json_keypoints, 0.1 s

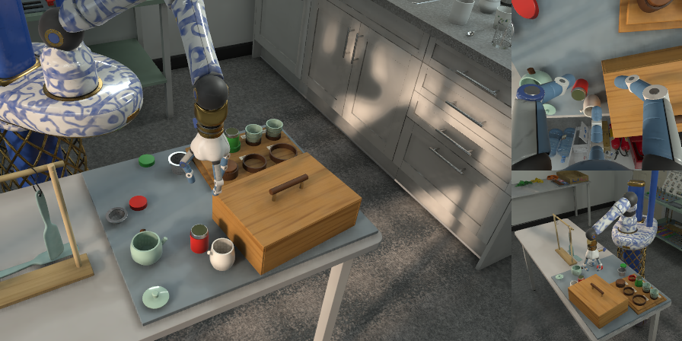R 553 -102 164, -1 0 -100, 95 33 -1, 64, tips 0 -44 147, 33 19 147, -33 19 147. Base. Camera 997 -916 979, -28 71 -64, 91 42 6
{"arm": {"points": [553.8, -102.0, 284.2, 512.7, -116.2, 164.7, 592.4, -88.7, 163.8], "thumb": [0.0, -44.3, 146.8], "index": [33.2, 19.2, 146.7], "middle": [-32.8, 18.9, 146.9]}, "base": [0.0, 0.0, 0.000]}

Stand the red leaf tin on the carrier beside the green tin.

{"arm": {"points": [559.7, -134.5, 282.2, 521.4, -146.8, 162.3, 597.8, -123.1, 162.1], "thumb": [0.0, -39.9, 146.7], "index": [32.4, 18.3, 146.8], "middle": [-32.2, 19.1, 147.0]}, "base": [0.0, 0.1, 0.000]}
